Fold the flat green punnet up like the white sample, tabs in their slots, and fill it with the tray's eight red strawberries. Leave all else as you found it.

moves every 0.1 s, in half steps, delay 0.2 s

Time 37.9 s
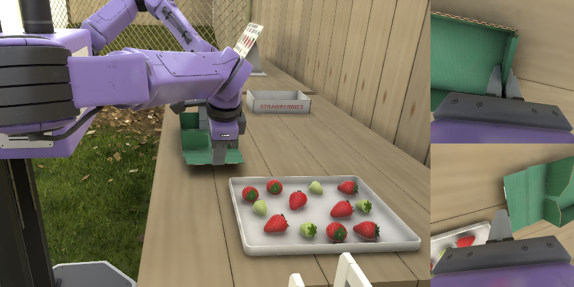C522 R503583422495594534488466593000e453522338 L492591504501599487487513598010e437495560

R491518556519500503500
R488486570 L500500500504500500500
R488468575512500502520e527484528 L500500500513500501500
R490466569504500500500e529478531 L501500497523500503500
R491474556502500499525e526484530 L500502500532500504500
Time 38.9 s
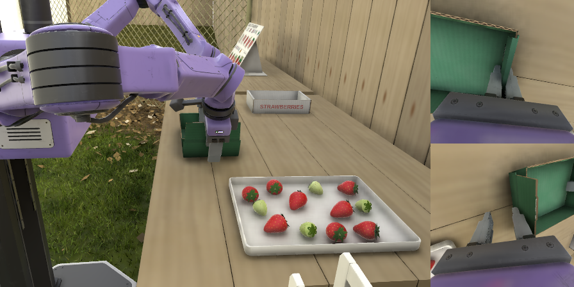C522 R500583442494591542488458590040e462518347 L493591504499600504487496599010e441490550

R492466558
R489496572e536484550 L499504503504500500500
R490516574 L499504503503500501500e503504503
R493528555496500500500
R495532530488500498496 L500504500503500501500
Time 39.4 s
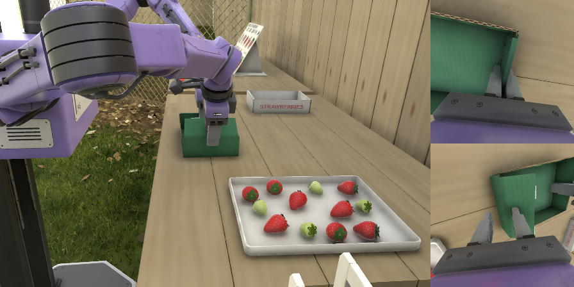C522 R499577452494591541488458590040e467513354 L492591504499600504487496599011e441490549

R498532510477500497500
R499530498467500494493
R500528496460500493500
R501528497456500495505
R502528488452500494500
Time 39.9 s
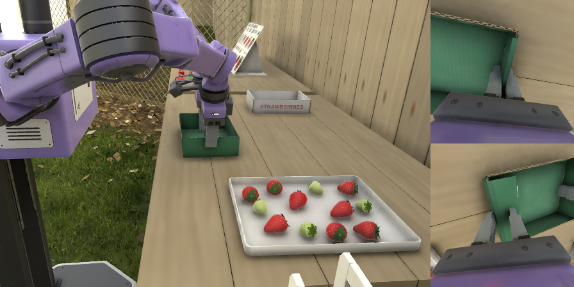C522 R498583455496597526487474596030e471508365 L492591504499600504487496599011e441491550

R504526479452500494500e512468580
R506526478463500494500
R504528483474500496500
R502524490
R500514496493500499464
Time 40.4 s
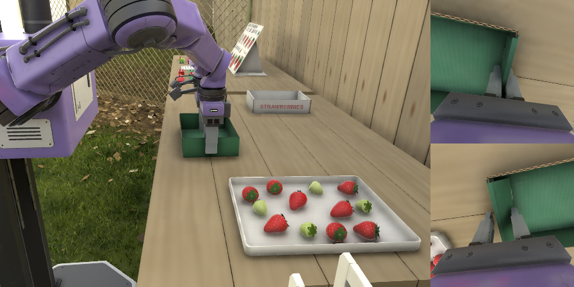C522 R499588452500600498487502599036e474502379 L492591504499600504487496599011e442491550

hold
R500502496
hold
R501500502
hold
